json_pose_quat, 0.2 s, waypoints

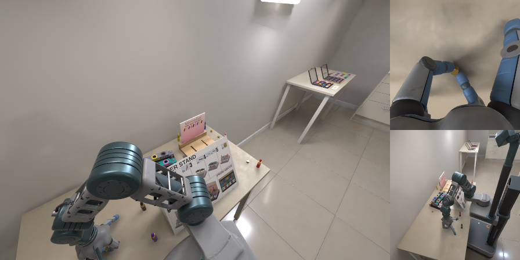R 305 388 20, 0 0 -100, 38 92 0, 10, tips 0 -15 156, 113 0 147, 0 15 156, -114 0 147. Base. Camera 17 126 758, 70 -33 -63, -43 -90 0
{"arm": {"position": [0.305, 0.388, 0.020], "rotation": [0.001, 0.196, 0.981, 0.001], "gripper": 0.010, "thumb": [0.000, -0.015, 0.156], "index": [0.113, 0.000, 0.147], "middle": [0.000, 0.015, 0.156], "ring": [-0.114, 0.000, 0.147]}, "base": [0.000, 0.000, 0.000]}

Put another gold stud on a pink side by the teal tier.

{"arm": {"position": [0.306, 0.387, 0.027], "gripper": 0.000, "thumb": [0.000, -0.005, 0.151], "index": [0.101, 0.000, 0.154], "middle": [0.000, -0.001, 0.148], "ring": [-0.106, 0.000, 0.152]}}
